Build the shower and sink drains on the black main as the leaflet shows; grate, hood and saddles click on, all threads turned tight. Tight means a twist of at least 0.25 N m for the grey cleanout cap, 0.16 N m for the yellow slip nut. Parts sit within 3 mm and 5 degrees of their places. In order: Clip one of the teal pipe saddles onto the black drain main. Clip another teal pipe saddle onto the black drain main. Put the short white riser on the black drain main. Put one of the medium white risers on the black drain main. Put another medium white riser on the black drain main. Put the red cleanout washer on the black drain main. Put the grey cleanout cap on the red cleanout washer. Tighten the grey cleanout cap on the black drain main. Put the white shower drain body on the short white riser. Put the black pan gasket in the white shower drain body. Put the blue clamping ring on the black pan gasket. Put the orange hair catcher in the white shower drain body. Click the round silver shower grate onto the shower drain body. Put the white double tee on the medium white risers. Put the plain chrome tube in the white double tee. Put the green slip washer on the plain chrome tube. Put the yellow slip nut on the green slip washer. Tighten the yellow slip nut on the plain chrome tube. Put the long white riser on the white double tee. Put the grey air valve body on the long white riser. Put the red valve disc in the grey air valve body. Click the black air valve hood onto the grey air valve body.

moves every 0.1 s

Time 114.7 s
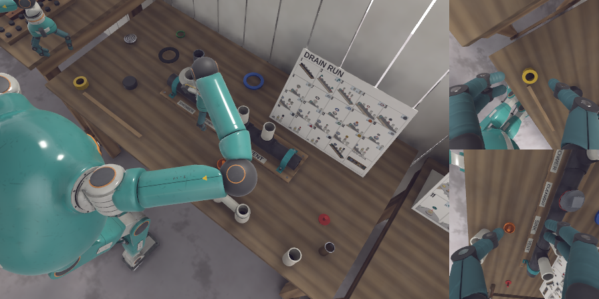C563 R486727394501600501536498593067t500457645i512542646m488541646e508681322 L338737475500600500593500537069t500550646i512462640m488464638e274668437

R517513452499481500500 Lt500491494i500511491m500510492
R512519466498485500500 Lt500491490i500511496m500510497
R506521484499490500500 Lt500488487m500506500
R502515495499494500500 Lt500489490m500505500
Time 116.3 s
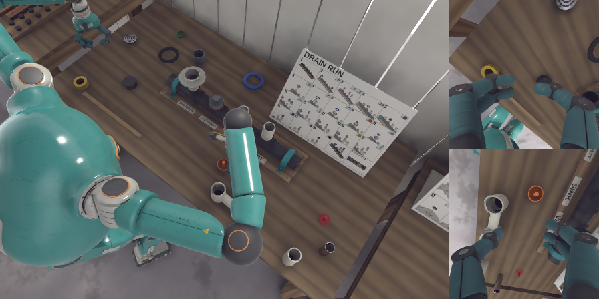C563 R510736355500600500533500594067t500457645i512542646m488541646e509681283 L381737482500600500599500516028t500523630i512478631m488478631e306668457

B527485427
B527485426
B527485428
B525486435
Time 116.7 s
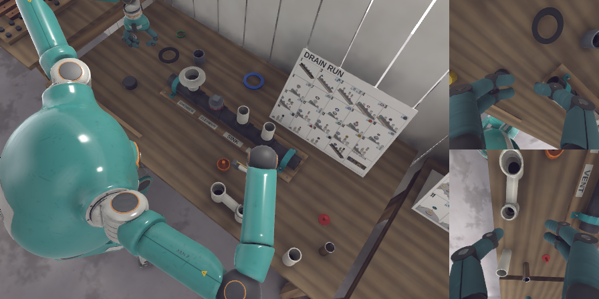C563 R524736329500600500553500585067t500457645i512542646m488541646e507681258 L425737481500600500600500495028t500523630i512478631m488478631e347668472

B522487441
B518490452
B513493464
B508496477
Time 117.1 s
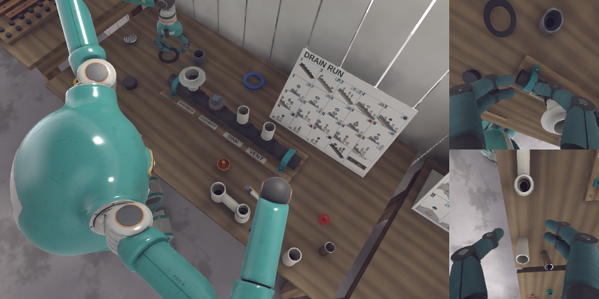C563 R529736311500600500564500577067t500457645i512542646m488541646e503681241 L452737475500600500598500481028t500523630i512478631m488478631e376668477

hold
hold
hold
hold
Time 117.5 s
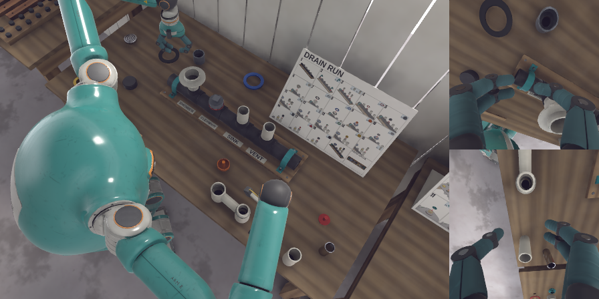C563 R529736310500600500564500577067t500457645i512542646m488541646e502681240 L452737474500600500598500481028t500523630i512478631m488478631e379668477

hold
L495505506
L489511514
L483519522
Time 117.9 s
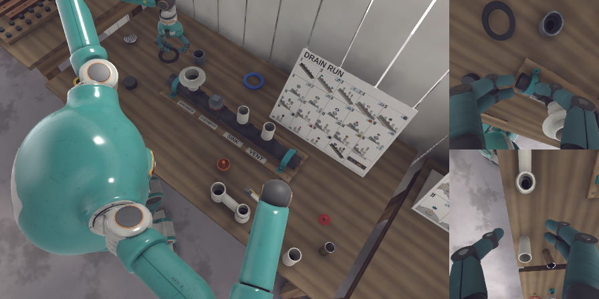C563 R529736310500600500564500577067t500457645i512542646m488541646e502681240 L450740478500600500598500481028t500523630i512478631m488478631e377668476

L478525528
L474528532
L473529534
L473529534e493501497
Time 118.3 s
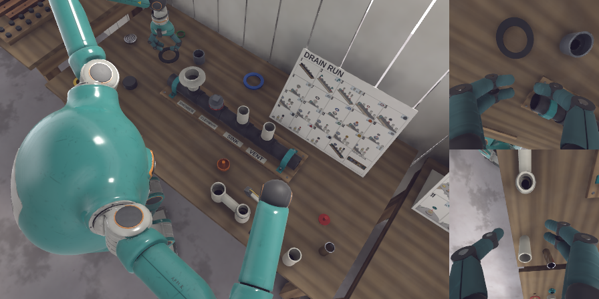C563 R529736310500600500564500577067t500457645i512542646m488541646e502681240 L439752492500600499598500481028t500523630i512478631m488478631e372666474

L473529533501500500500
L474528533
L475526531
L481521524
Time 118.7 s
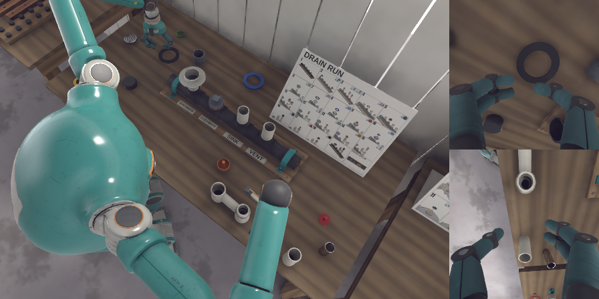C563 R529736310500600500564500577067t500457645i512542646m488541646e502681240 L428764506500600499598500481028t500523630i512478631m488478631e372667474

L487514516
L493507508
hold
L500500500
hold
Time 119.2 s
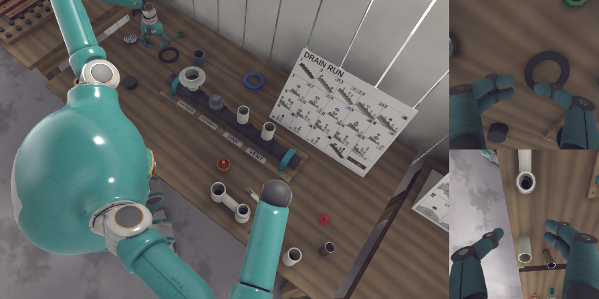C563 R529736310500600500564500577067t500457645i512542646m488541646e502681240 L425766509500600500598500480028t500523630i512478631m488478631e373667474

L501501500
L504506500
L506513500
L506518500
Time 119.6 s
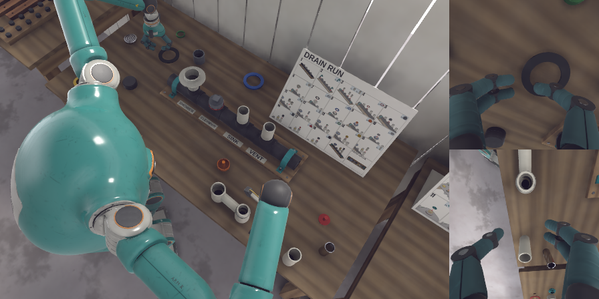C563 R529736310500600500564500577067t500457645i512542646m488541646e502681240 L427769509500600500598500480028t500523630i512478631m488478631e375668476

L504520500
L502519500
L500516500
L500509500
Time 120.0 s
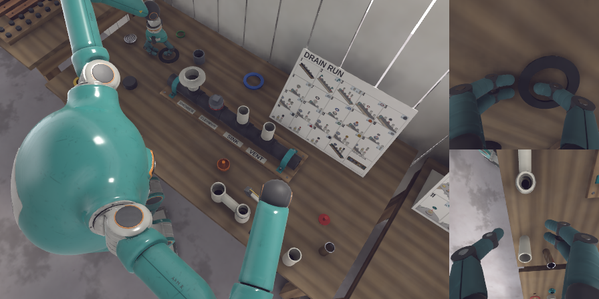C563 R529736310500600500564500577067t500457645i512542646m488541646e502681240 L427777509500600500598500481027t500523629i512478630m488478630e380670478

hold
hold
Lt500497500i500504500m500504500
hold
Lt500497500i500504500m500504500
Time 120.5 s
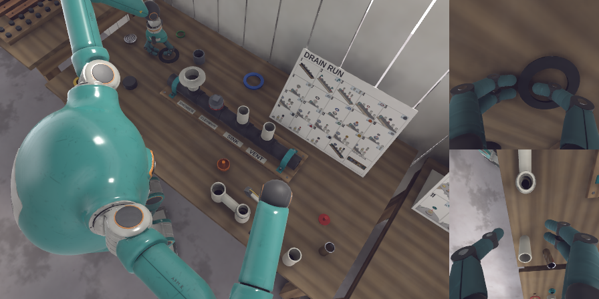C563 R529736310500600500564500577067t500457645i512542646m488541646e502681240 L428778509500600500598500481022t500521629i512481630m488481630e380670478

Lt500497501i500504501m500504501
Li500504501m500504501
Lt500497501i500504501m500504501
Lt500496500i500505500m500505500
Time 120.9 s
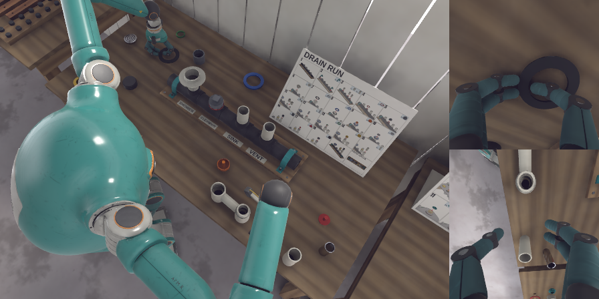C563 R529736310500600500564500577067t500457645i512542646m488541646e502681240 L428777509500600500598500481015t500518630i512486631m488486631e380670478

Lt500496500i500505500m500505500
Lt500496500i500505500m500505500
Lt500501500i500500501m500500501
Lt500499499i500501499m500501499
Lt500498498i500502498m500502498
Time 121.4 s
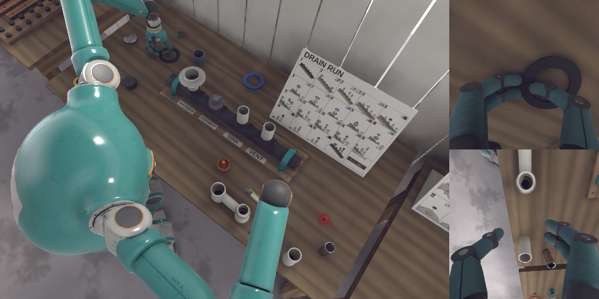C563 R529736310500600500564500577067t500457645i512542646m488541646e502681240 L428777509500600500598500481010t500516629i512489630m488489630e380670478

Li500501499m500501499
Lt500497499i500502500m500502500
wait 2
L500490500
L501476498e485496493
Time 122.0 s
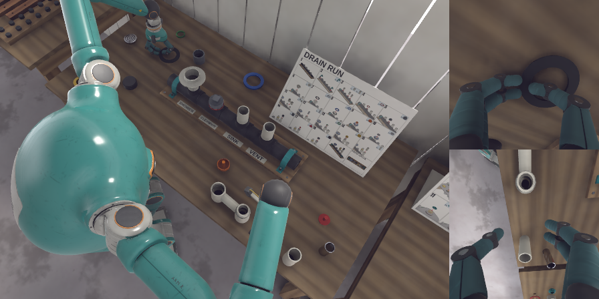C563 R529736310500600500564500577067t500457645i512542646m488541646e502681240 L428775509500600500598500481009t500515629i512489631m488489630e379670478

L505462489t500497499i500503499m500503499
L511456477
L517458466
L521464459t500496498
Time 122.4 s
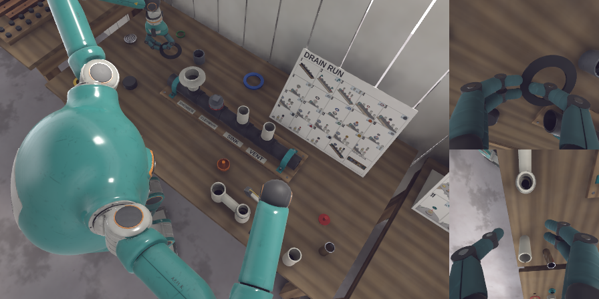C563 R529736310500600500564500577067t500457645i512542646m488541646e502681240 L432759500500600500598500480009t500515630i512490630m488489630e371666473

L523466456e494498496
L523467456e499502500
L523467456
L523467455
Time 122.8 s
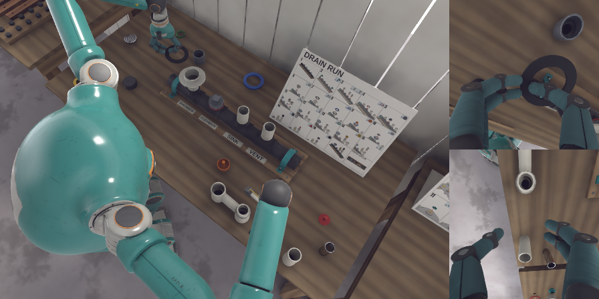C563 R529736310500600500564500577067t500457645i512542646m488541646e502681240 L443742478500600501598500481009t500515630i512489631m488489631e370666473

L523467455
L523468455
L524471454
L523477456
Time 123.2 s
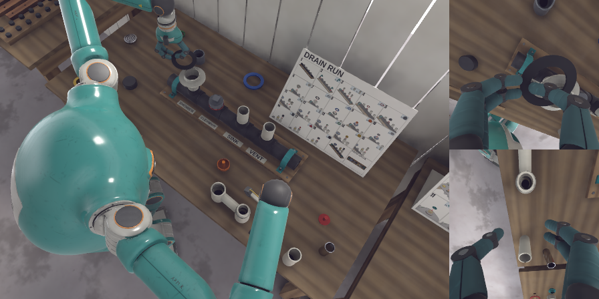C563 R529736310500600500564500577067t500457645i512542646m488541646e502681240 L452730461500600501598500481009t500515630i512489631m488489631e379667477

L517494468
L510510481
L504511492
L501505498
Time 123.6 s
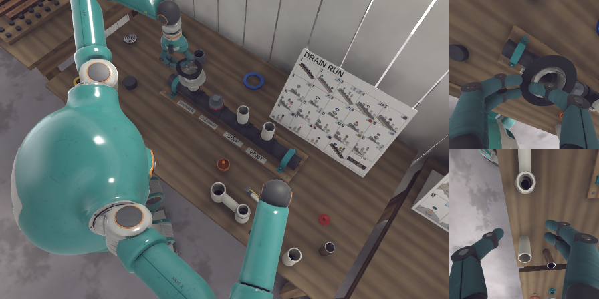C563 R529736310500600500564500577067t500457645i512542646m488541646e502681240 L457731451500600500598500481009t500515630i512489631m488489631e388669480

hold
hold
L503500497499500503500
L507500493499500506500
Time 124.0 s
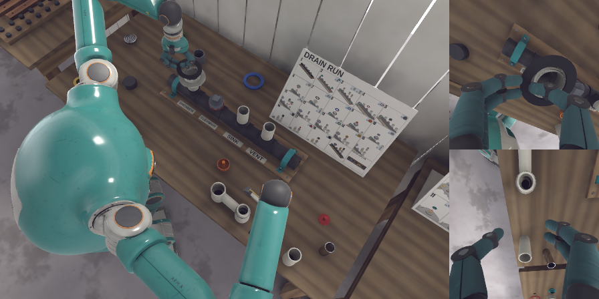C563 R529736310500600500564500577067t500457645i512542646m488541646e502681240 L458731450497600499598503481009t500515630i512489631m488489631e390670481

L508501492500500506500
L506502493500500504500
L502504497
L500506499
